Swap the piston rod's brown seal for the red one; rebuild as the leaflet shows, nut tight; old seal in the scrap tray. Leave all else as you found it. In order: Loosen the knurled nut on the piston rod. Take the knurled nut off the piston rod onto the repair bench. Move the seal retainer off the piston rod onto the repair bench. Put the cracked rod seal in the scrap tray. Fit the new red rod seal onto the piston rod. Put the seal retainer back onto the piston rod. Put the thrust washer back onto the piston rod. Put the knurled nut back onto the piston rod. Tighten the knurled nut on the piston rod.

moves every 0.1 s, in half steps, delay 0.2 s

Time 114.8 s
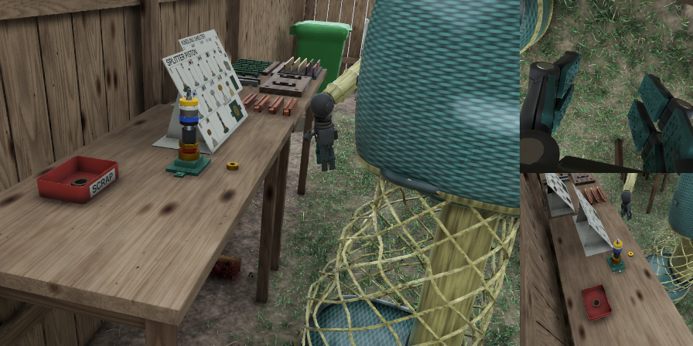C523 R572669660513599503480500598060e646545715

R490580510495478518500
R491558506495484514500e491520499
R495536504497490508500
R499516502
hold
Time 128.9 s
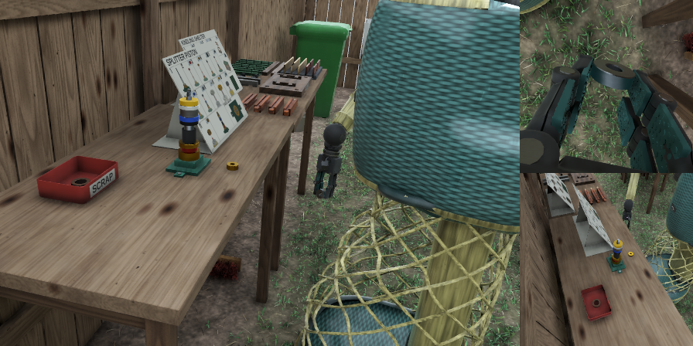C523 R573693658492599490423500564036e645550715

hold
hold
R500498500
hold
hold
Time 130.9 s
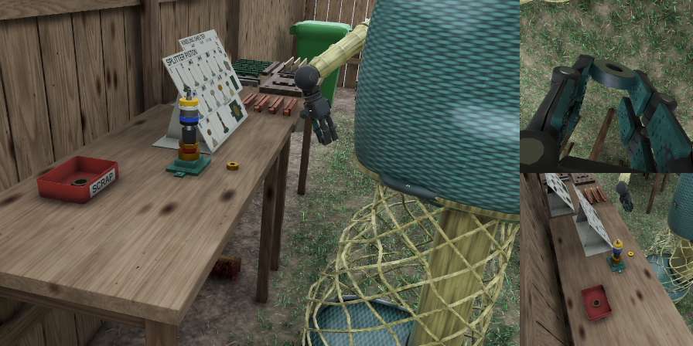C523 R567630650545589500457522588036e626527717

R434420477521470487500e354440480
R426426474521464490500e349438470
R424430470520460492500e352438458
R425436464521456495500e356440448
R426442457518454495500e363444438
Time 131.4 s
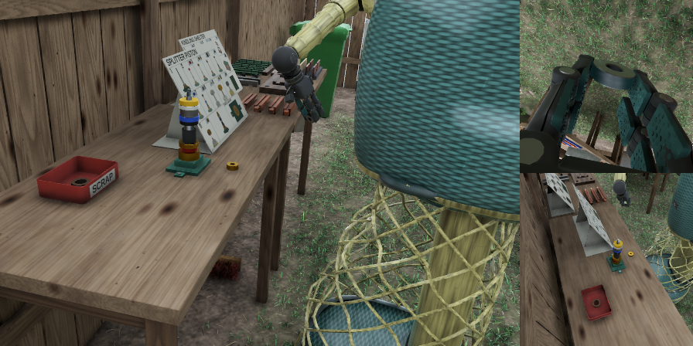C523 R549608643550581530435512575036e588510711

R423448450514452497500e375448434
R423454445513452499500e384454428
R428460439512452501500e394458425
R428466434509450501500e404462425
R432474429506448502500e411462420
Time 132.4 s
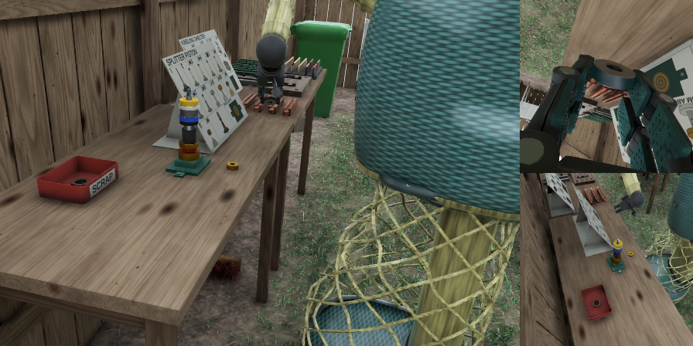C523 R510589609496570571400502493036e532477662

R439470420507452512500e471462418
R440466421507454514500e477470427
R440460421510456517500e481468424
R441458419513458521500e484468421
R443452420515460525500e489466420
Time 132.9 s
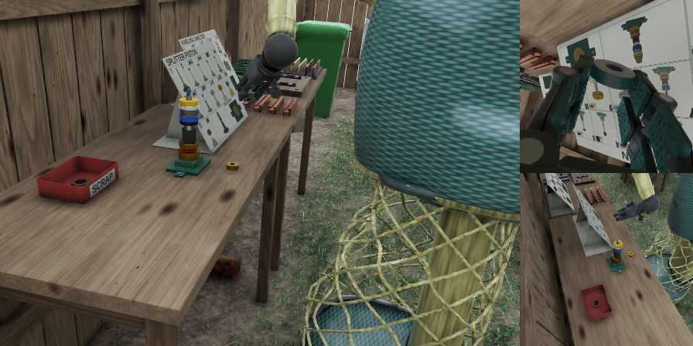C523 R494581586458562567413494451036e524464637

R446448422515460527500e495466419
R448446424516460530500e499466420
R448446424517462531500e500468418
R446448422517462531500e502472415
R446454422519464532500e502476412
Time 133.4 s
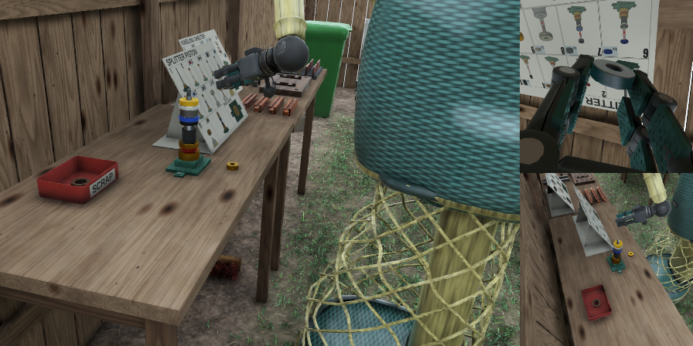C523 R479567565423537552440486421036e522455614

R448464424521466529500e497486408
R447474428522468527500e495494407
R452492439521476522500e485512427
R462506452521484515500e477528448
R474514470516490508500e476530471
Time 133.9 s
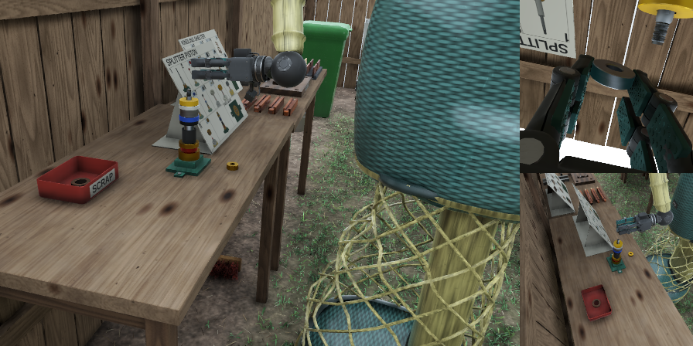C523 R464560543404505529471494405036e521453589

R484514484511494505500e478528490
R493508493
R497502501
hold
hold
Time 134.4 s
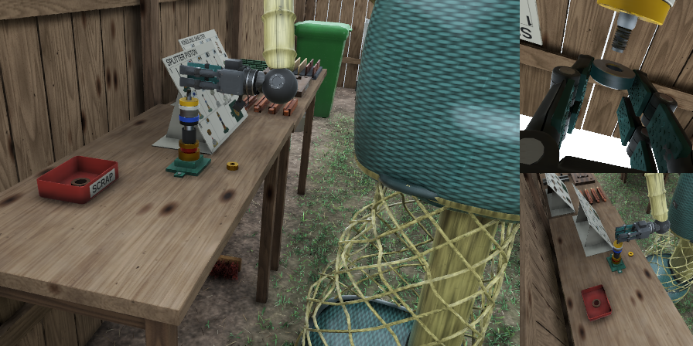C523 R461563540403500525475500403036e516458585

hold
hold
R500502500
R501506503
R501510503
R502510501
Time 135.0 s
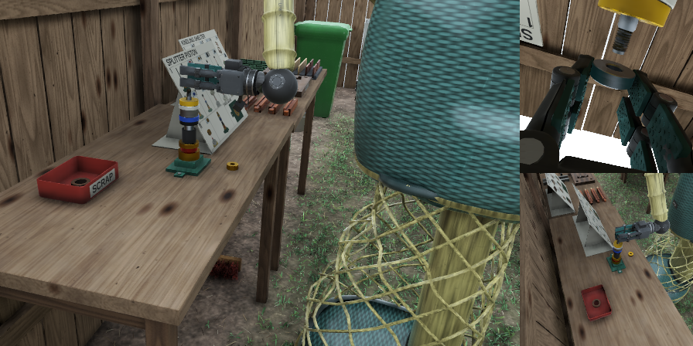C523 R461563540403500525475500403036e516458585

R500510500e492512502
R500510500e487520513
R500512500e484522516
R500510500e490516508
R500510500e493512500
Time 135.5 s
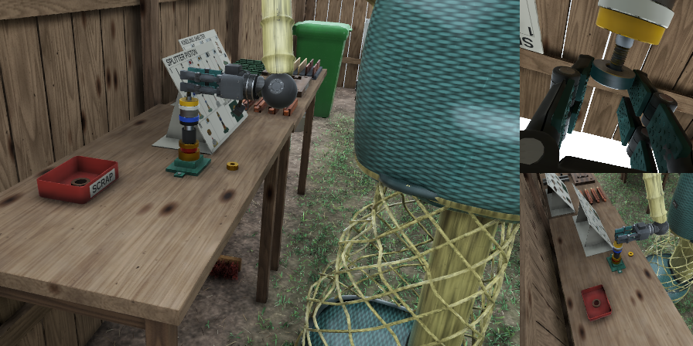C523 R461567540403500526474500403036e513462587

R500510500
R500512500
R500512500
R500510500
R500510500
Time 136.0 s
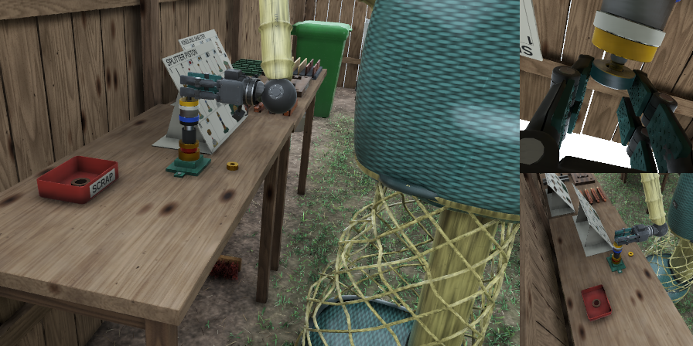C523 R461570540403500525475500403036e512465586

R500510500e493512500
R500508500e489518512
R499508502e490518515
R499506502e498506496
R499504502e504496481
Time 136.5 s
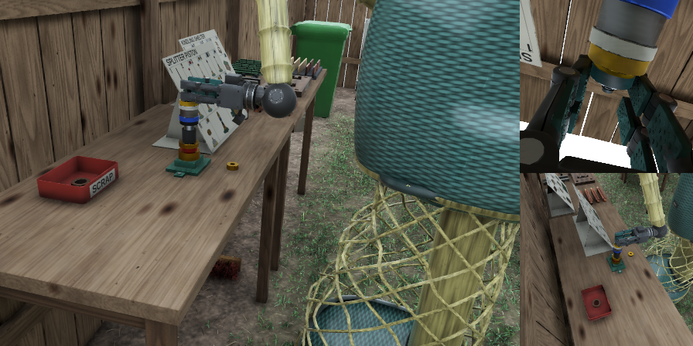C523 R461572540403500525475500403036e509469587

hold
hold
hold
hold
hold
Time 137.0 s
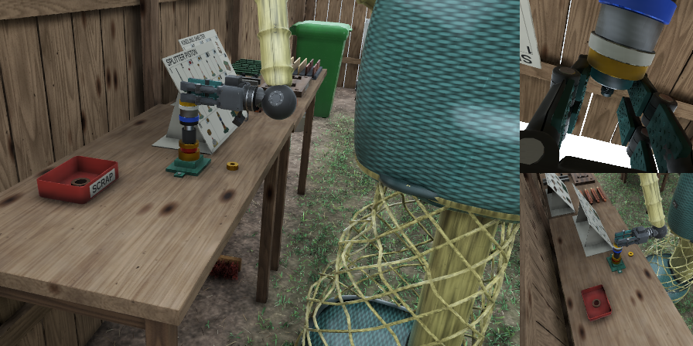C523 R461573540403500525475500403036e510468585

hold
hold
R499500502500500500517
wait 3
R507498497
R516494494
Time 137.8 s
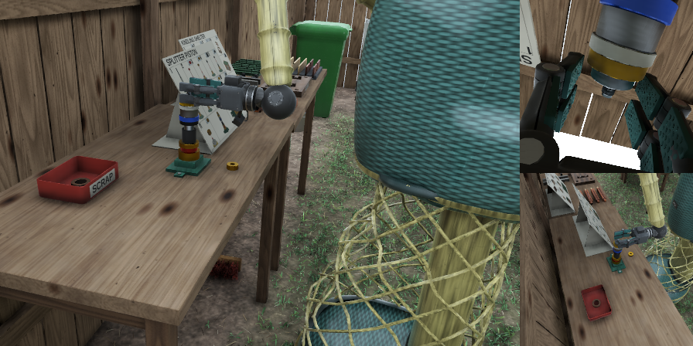C523 R461573540403500525475500403054e510468585

R533490491e502496497
R549484488e497506512
R556488489499504497500e493512517
R551502493497508491500e492512512
R543516498494516481500e487522523
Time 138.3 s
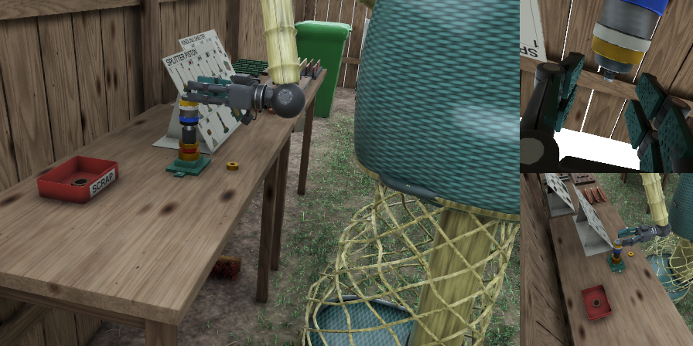C523 R469570538403501526474500403054e510468587

R535528505490524469500e483532546
R528538512484530460500e488526550
R527544514479534457500e498508535
R527546511474536456500e500506536
R524546507472538456500
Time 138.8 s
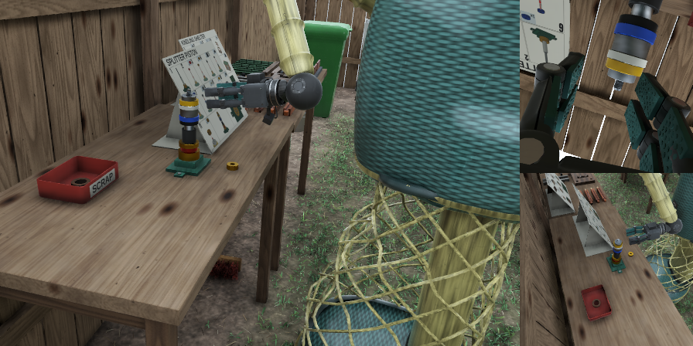C523 R480577539414529543455500411054e507473596

R518550510466538458500
R515552510464536461500e483570592
R514552507463536462500e486580595
R512552503460536466500e491584595
R509552501458536469500e497588597
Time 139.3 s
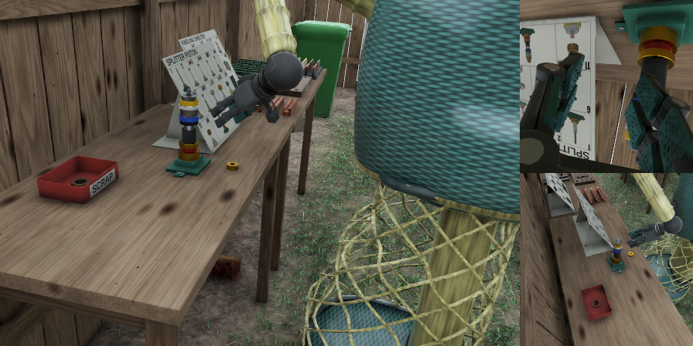C523 R486590542452571552427500432054e503488616

R508552503456538472500e506588598
R506552502455536477500e513592601
R507550500453536480500e523594605
R504552501454534483500e529598600
R502554501457530488500e532594585
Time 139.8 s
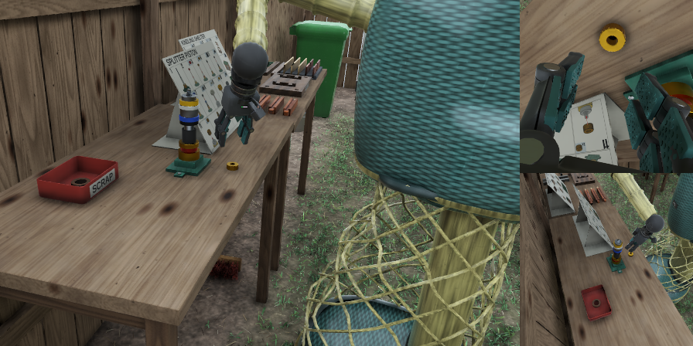C523 R488604542489596527408500461054e505512642

R501550498468522493500e528574565
R501538498482512498500e516548533
R501522498e505520511
R500510500e500506500
R500504500500500500500
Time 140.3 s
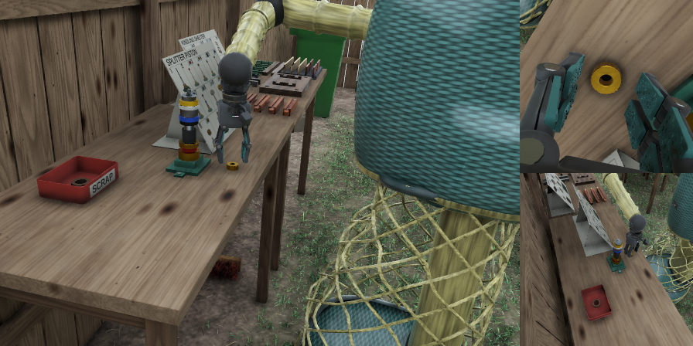C523 R489616541500600500402500481054e511529656

hold
R500498500
hold
hold
R503500499
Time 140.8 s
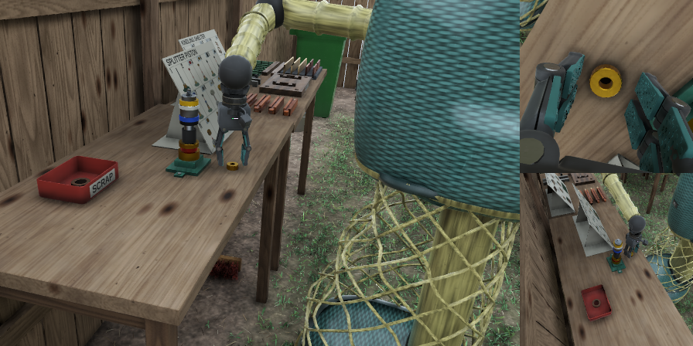C523 R489617541500600500402500481054e511529656

hold
hold
hold
R499512497
R499522497500500500485
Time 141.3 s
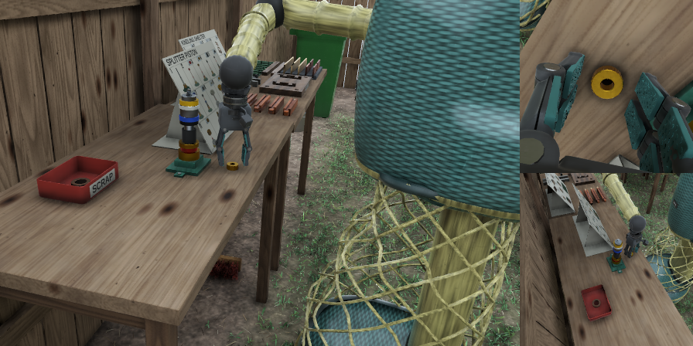C523 R489617541500600500402500481054e511529656

R500518500
R500506500500500500469
hold
hold
hold
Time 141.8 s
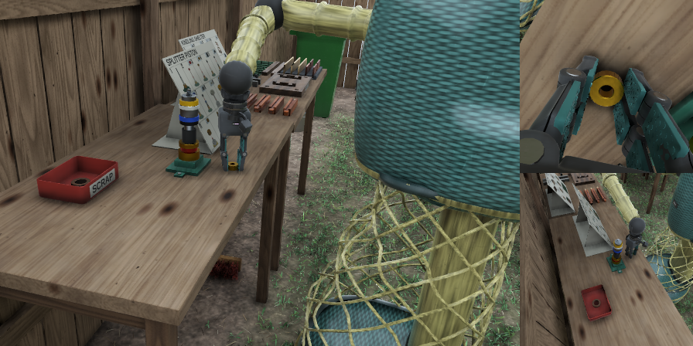C523 R489620541500600500402500481029e510531655

R500498500
R500488500500500500490e502498504
R500474500500496500500e504490508
R498452499500482500500e503474502
R498432499500464500500e504458501
R497424498500442500500e506454502
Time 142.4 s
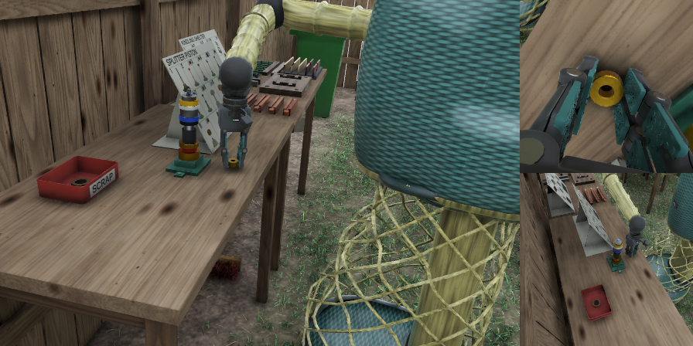C523 R489614541500600500403500475028e511528656

R494422498500424500500e508456503
R488418499500412500500e507458500
R486416500500408500500e507462500
R481416499500408500500e508466503
R477418499501408498500e504472498
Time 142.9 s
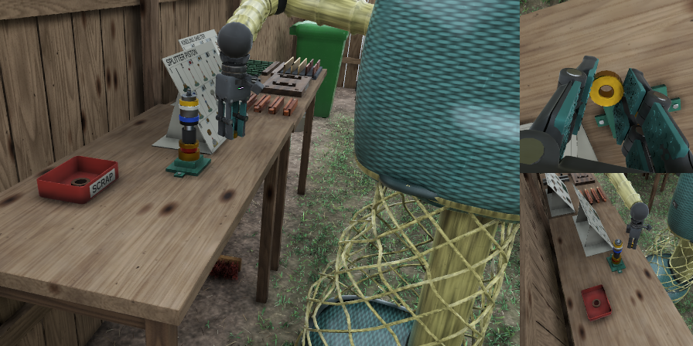C523 R486590541499600500451500413028e513516657

R468422497501408498500e500478493
R461428497500410500500e498484492
R453434497500412500500e497486491
R446440497500410500500e493490486
R442450497500416500500e489496480
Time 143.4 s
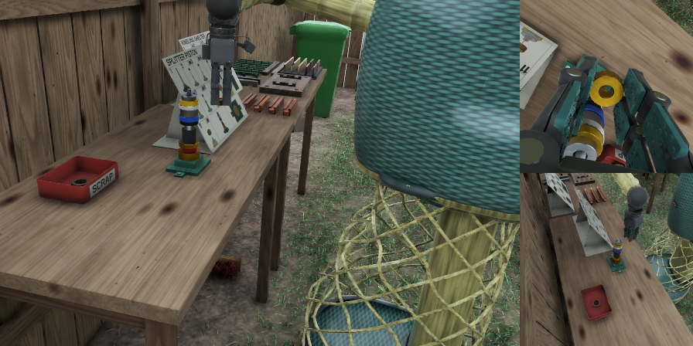C523 R477571541500600500526500403028e513510656

R441458498500424500500e487502479
R445470499500442500500e487502479
R451484498501462503500e488506482
R465502498501480503500
R482518498500492500500
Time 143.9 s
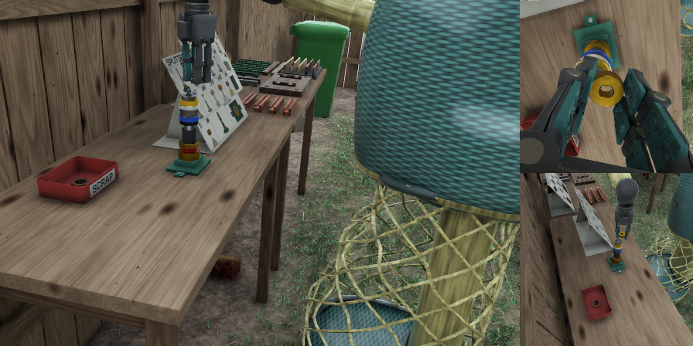C523 R462561540501600500577500436028e510510650

R494516498500498500500
hold
hold
R502504501499500502500
R501512503
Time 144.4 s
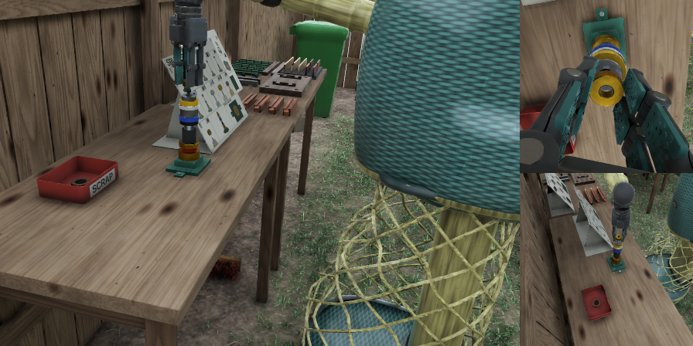C523 R459564540500600500579500439028e509512649

R501516503
R500514500
R501514498
R501514498502508501500e497512498
R500508500502544501500
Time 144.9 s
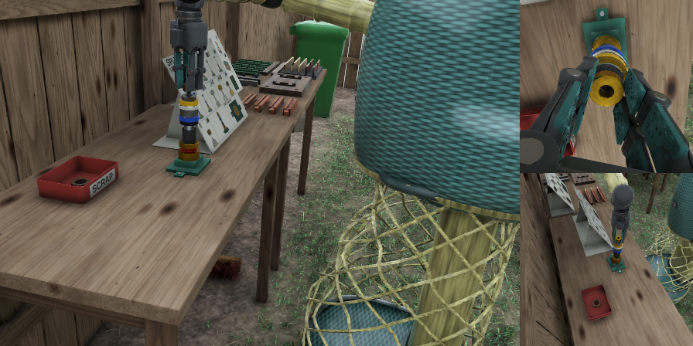C523 R459568540500600499580500439028e509513650

R502504501500582500500e503486499
R502504501500600500500e504480501
R502502501500604500500e504480501
R502502501500606500500e504478498
R502502501500606500500e504478498
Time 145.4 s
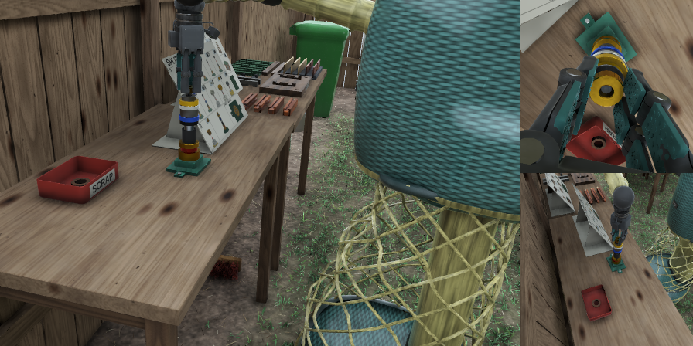C523 R459568540500600500521500402028e510510650

R502502501500604500500e504480498
R502502501500604500500
R502502501500606500500e505474496
R502502501500606500500e505476496
R502502501500606500500e504474493
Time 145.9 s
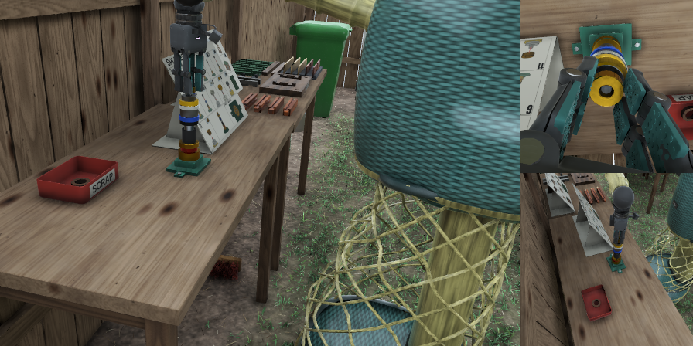C523 R459568540500600500429500429028e511503649

R502502501500604500500e506472495
R502502501500604500500e506470492
R502502501500606500500e507468493
R502502501500606500500e508466491
R502500501500606500500e508466491
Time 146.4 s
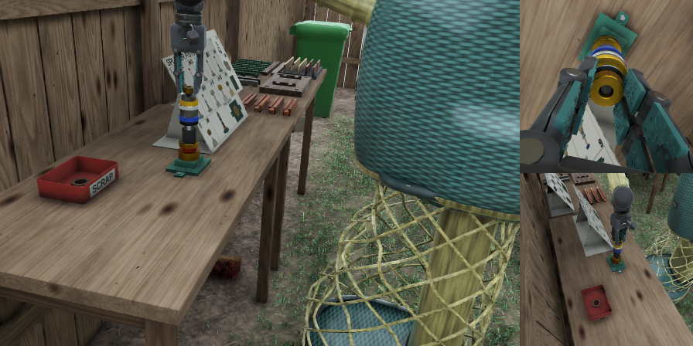C523 R459568540500600500402500520028e513495647

R502500501500604500500e508464488
R502500501500604500500e509462487
R502500501500606500500e510462485
R502500501500606500500e511460483
R500500500500606500500e512456482
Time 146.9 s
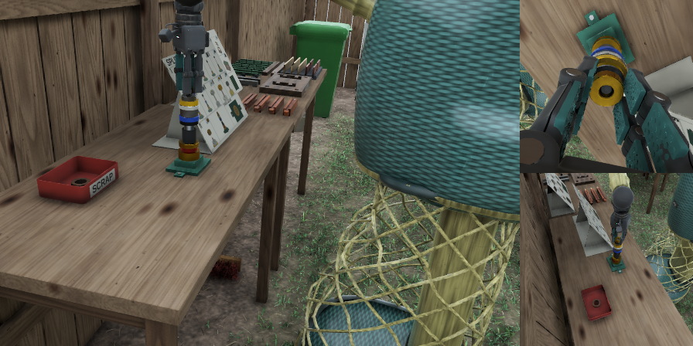C523 R459569540500600500463500593028e515485644

R500500500500604500500e512456479
R500500500500604500500e515454479
R500500500500606500500e516452477
R500498500500608500500e516450472
R500498500500608500500e517448468
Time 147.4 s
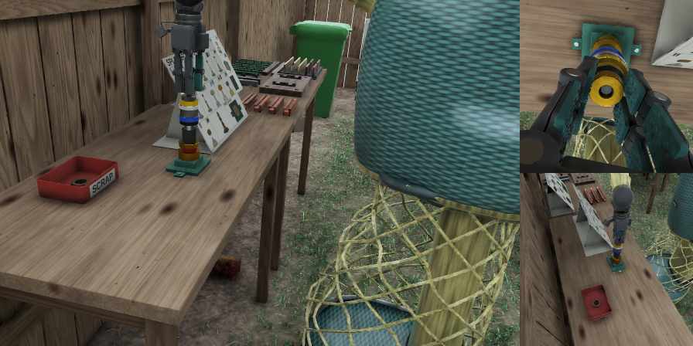C523 R459569540500600499558500581028e519473638

R500498500500608500500e519446465
R500498500500608500500e521446459
R500498500500606500500e523446455
R500498500500584500500e519456462
R500498500502560501500
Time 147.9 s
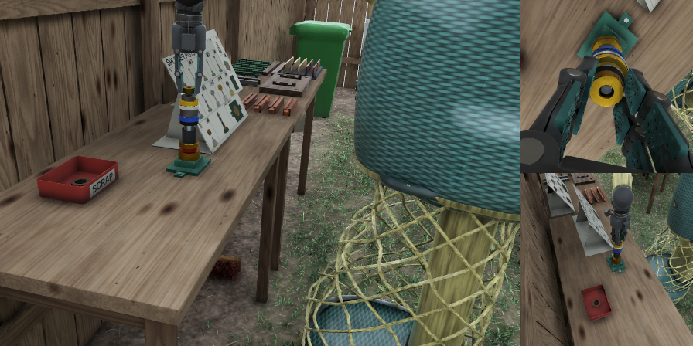C523 R459569540500600499599500484028e524459628

R500498500500548500500e510476475
R501498498501544498500e518462456
R501498498501540498500e534432414
R501496498502524501500e528446430
R501496498502508501500
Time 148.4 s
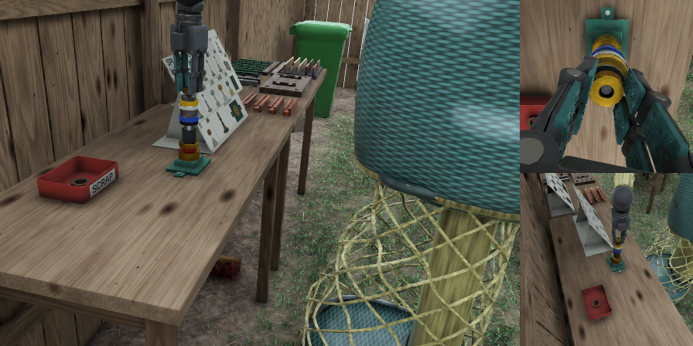C523 R459569540500600499583500445028e529447615

hold
hold
R500496500500498500513
hold
R500498500500500500500
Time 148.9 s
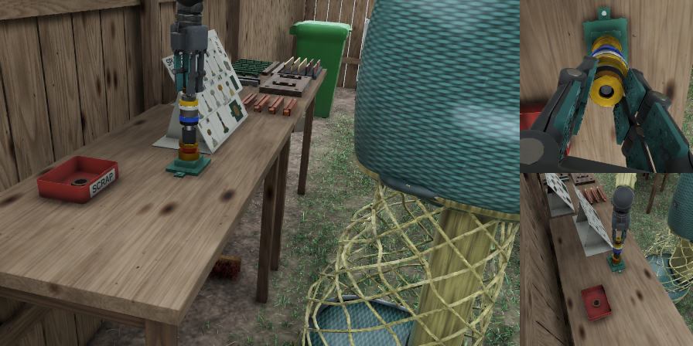C523 R459569540500600500583500444029e531445612

R501500498
R501500498500474500500
R501500498500430500500e485530540
R501502503501402498500e475548558
R499500502500392500500e473554561
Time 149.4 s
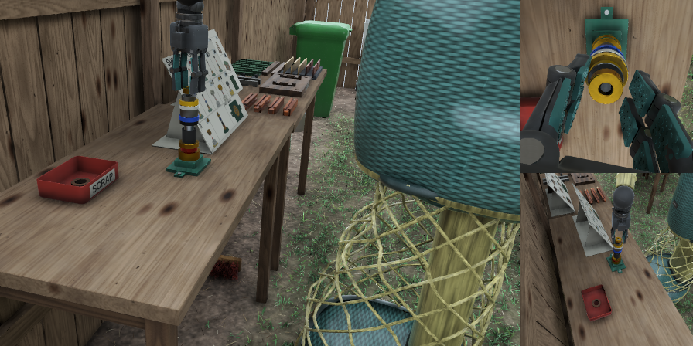C523 R460569540500600500594500466041e529447616

R500500500500390500500e474554560
R501500498500392500500e476556554
R500502500500390500500e477556547
R500502500500390500500e479556541
R500500500500392500500e480554537
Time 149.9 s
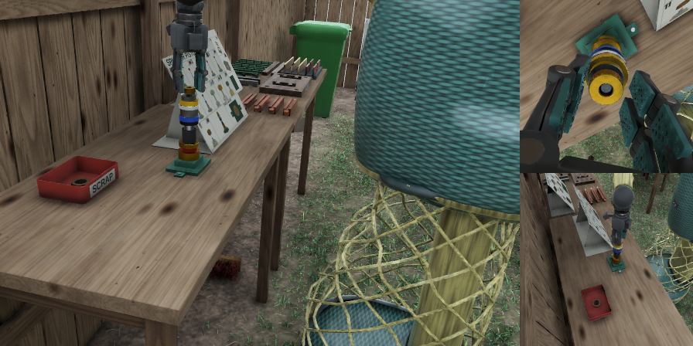C523 R459569540500600500570500571041e522462631

R501500498500390500500e480552533
R500500500500392500500e483550529
R501502498500394500500e485548526
R501502498500396500500e485546521
R500500500502396501500e487544520
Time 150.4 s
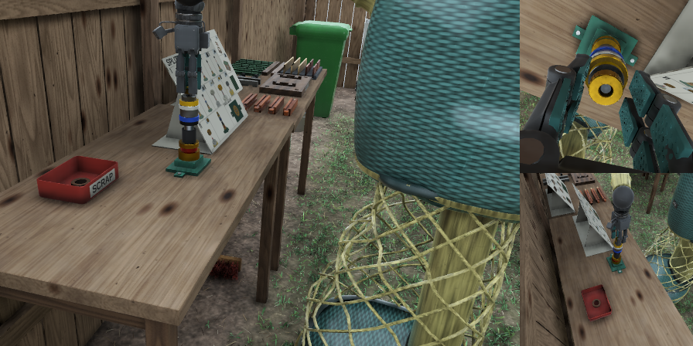C523 R459569540500600500475500597041e518477640

R500500500502396501500e488544518
R500500500500396500500
R501500498501396498500e489538512
R501500498500396500500e488542514
R500502500500396500500e491540513
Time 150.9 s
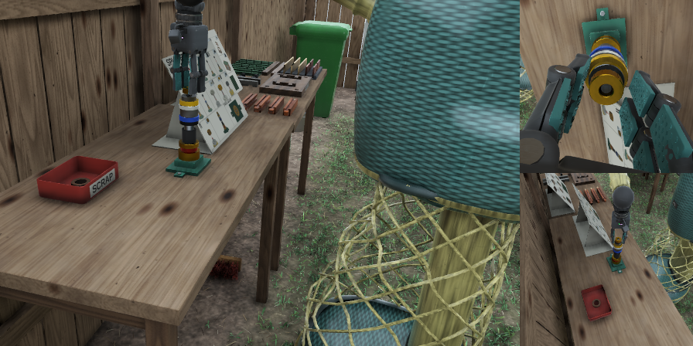C523 R459568540500600500409500541041e514488645

R499502502500394500500e492536509
R501500498500396500500e492534509
R501498498500396500500e493532510
R500502500500396500500e493532507
R500500500500396500500e494530505
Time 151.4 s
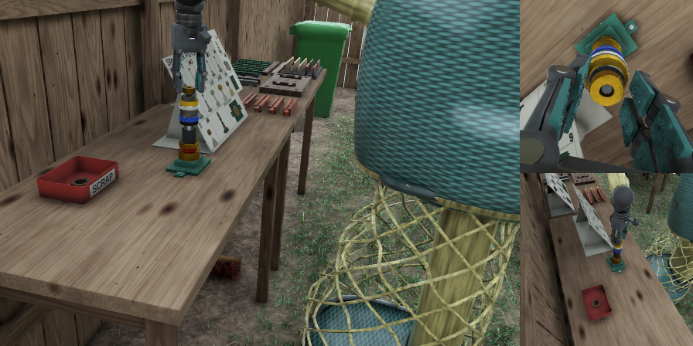C523 R459569540500600500422500437041e512498648

R500500500500396500500e493528503
R501500498500398500500e495526504
R501500498500400500500e495526504
R500500500502400501500e495526504
R500500500500400500500e494524501
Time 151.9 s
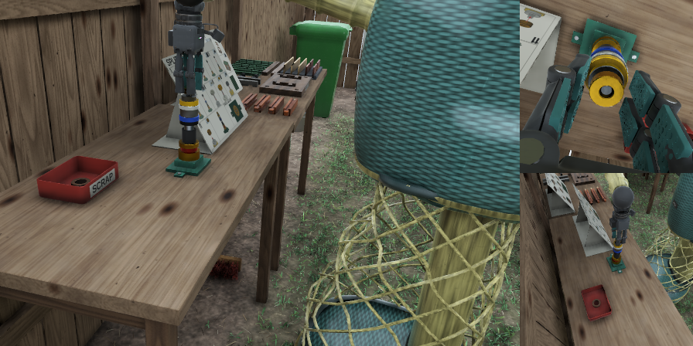C523 R459569540500600500499500400041e511506649

R501502498500400500500e496522502
R500500500500400500500e496522502
R500500500500412500481
R500500500500452500500e497512498
R501500498500486500500
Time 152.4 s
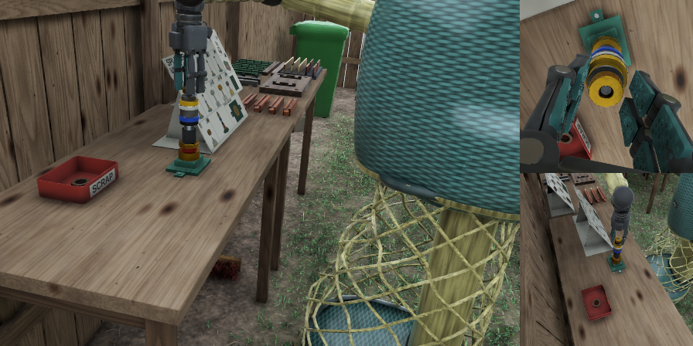C523 R459569540500600500581500442030e510511650

hold
hold
hold
R500500500500544500490e501490498
R500500500500586500500e504480501
R500500500500600500500e504476498
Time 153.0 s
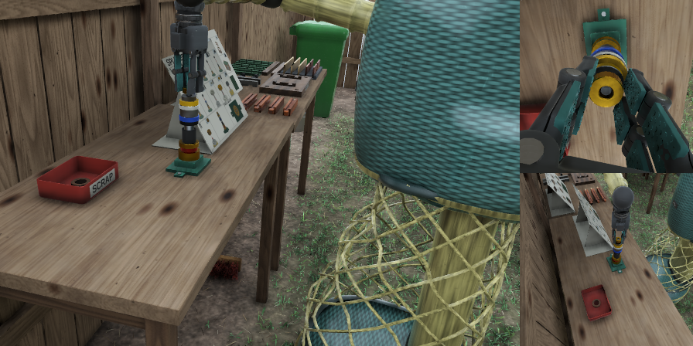C523 R459569540500600500580500440029e510512650

R500500500500600500500e504478498
R500500500500600500500e503476495
R500500500500600500500e505474496
R499500502500600500500e505474496
R499500502500602500500e505474496
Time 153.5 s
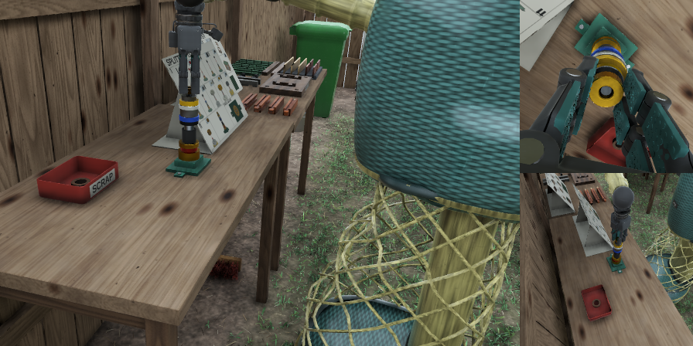C523 R459569540500600500489500401028e511505649

R499500502500602500500e506470495
R499500502500600500500e506472495
R499498502502602501500e506470492
R499498502502602501500e506468492
R499498502500604500500
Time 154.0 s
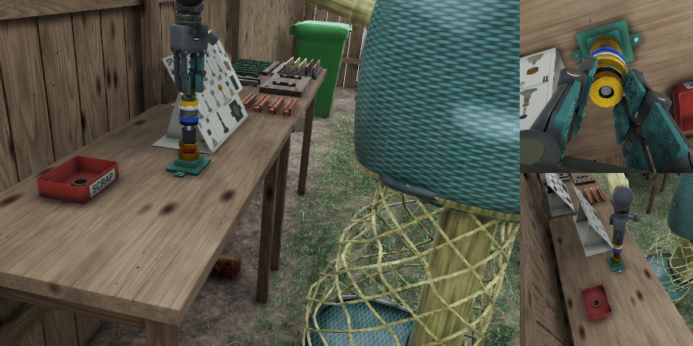C523 R459569540500600499417500444028e512498648

R501498503500606500500e510462490
R501498503502606501500e508466488
R501498503501606498500
R501498503500606500500e510458485
R502498501502606501500e512460486
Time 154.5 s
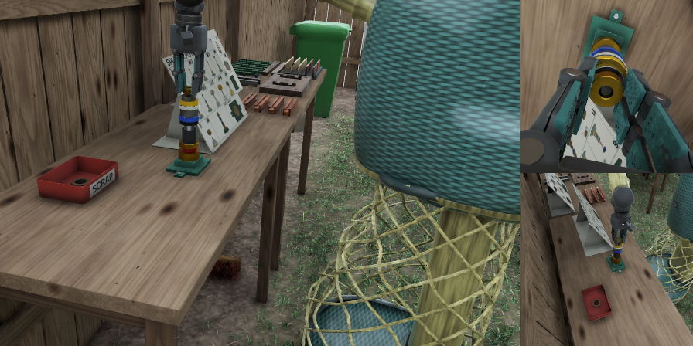C523 R459569540500600500408500539028e514488645

R502498501501606498500
R502498501501604498500e512454479
R502498501500604500500e512458479
R502498501500606500500e514454476
R502498501500606500500e516452470
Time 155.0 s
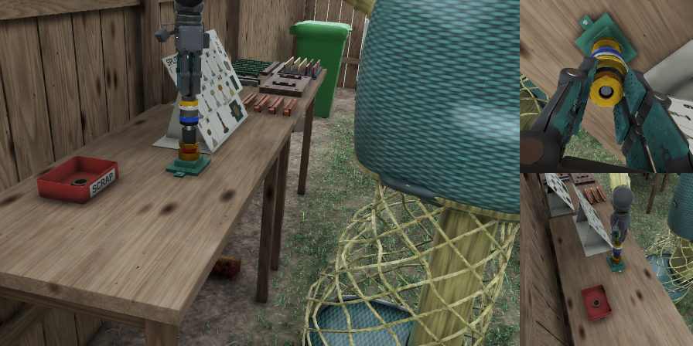C523 R459569540500600500483500599028e518476640

R502498501500606500500e517450468
R500498500500608500500e518448464
R500498500500610500500e518446459
R501496498500612500500e522444454
R501496498500610500500e524444451
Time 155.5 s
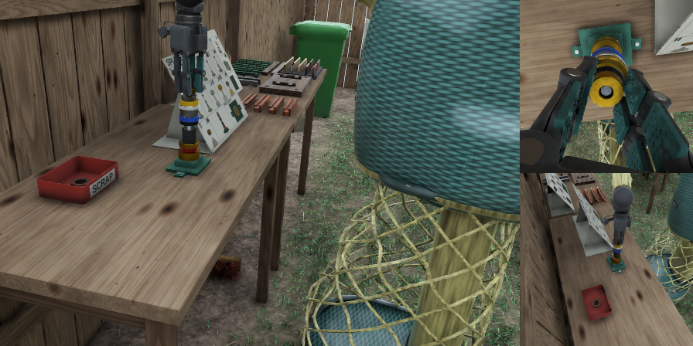C523 R459569540500600500576500565028e522463631

R501496498500610500500e525444445
R501496498500598500500e523450445
R500496500500574500500
R500496500500558500500e514472466
R500496500500552500500
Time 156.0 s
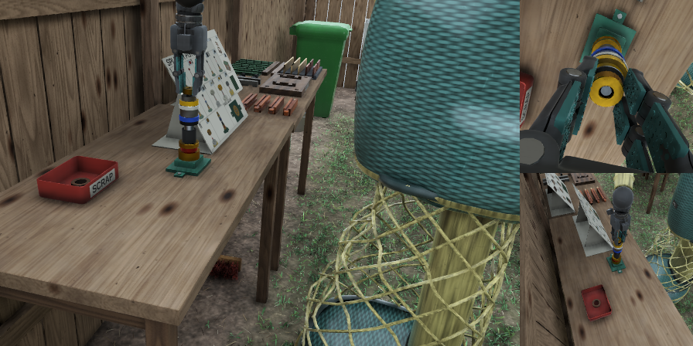C523 R459569540500600499596500473028e528449618

R499496497500546500513e524456432
R499496497500528500500e524460436
hold
hold
hold
